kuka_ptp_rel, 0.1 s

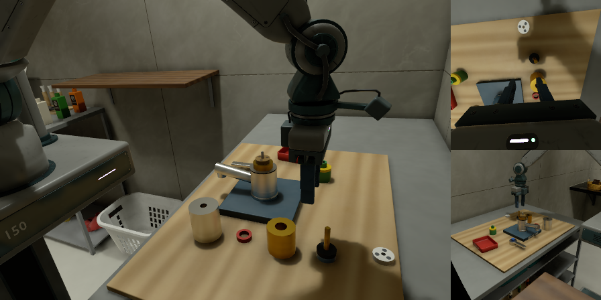R joints -12 44 9 89 -7 47 22, 605 176 127, 0 1 -100, 2 -100 -1, 43. Torso joints 586. Base. Camera 681 -249 392, -43 81 -40, 90 43 -10

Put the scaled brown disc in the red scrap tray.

PTP_REL {A1 -1.79, A2 -2.03, A3 0.10, A4 2.36, A5 0.20, A6 -0.36, A7 1.96}
